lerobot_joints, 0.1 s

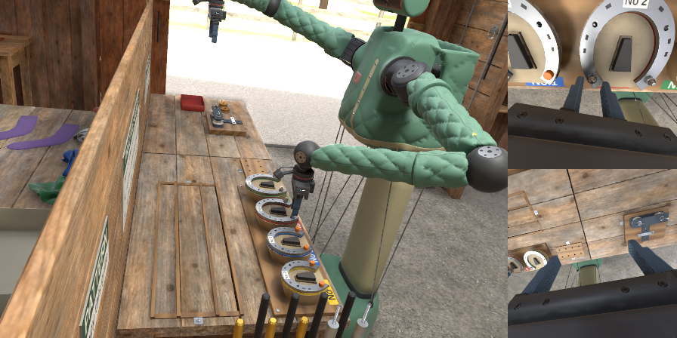R joints 111 51 -95 103 -75 98 -127, 756 -268 1370, 0 0 -100, 0 -100 0, 110. L joints 45 82 -70 130 -111 75 -143, 506 434 955, 0 0 -100, -21 -98 0, 28. Torso joints 827. Base. Camera 977 1530 1664, -24 -86 -44, -97 19 15
{"right_j1.pos": 111.0, "right_j2.pos": 51.0, "right_j3.pos": -95.1, "right_j4.pos": 103.1, "right_j5.pos": -74.9, "right_j6.pos": 97.8, "right_j7.pos": -127.5, "right_grip.pos": 100, "left_j1.pos": 45.0, "left_j2.pos": 81.9, "left_j3.pos": -69.7, "left_j4.pos": 129.5, "left_j5.pos": -110.8, "left_j6.pos": 75.1, "left_j7.pos": -142.9, "left_grip.pos": 26, "t1.pos": 826.9, "forward.pos": 0.0, "left.pos": 0.0, "turn_left.pos": 0.0}

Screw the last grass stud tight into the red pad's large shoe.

{"right_j1.pos": 111.0, "right_j2.pos": 51.0, "right_j3.pos": -95.1, "right_j4.pos": 103.0, "right_j5.pos": -74.9, "right_j6.pos": 97.8, "right_j7.pos": -127.5, "right_grip.pos": 100, "left_j1.pos": 48.4, "left_j2.pos": 81.1, "left_j3.pos": -66.5, "left_j4.pos": 128.8, "left_j5.pos": -106.1, "left_j6.pos": 79.8, "left_j7.pos": -143.8, "left_grip.pos": 62, "t1.pos": 826.8, "forward.pos": 0.0, "left.pos": 0.0, "turn_left.pos": 0.0}
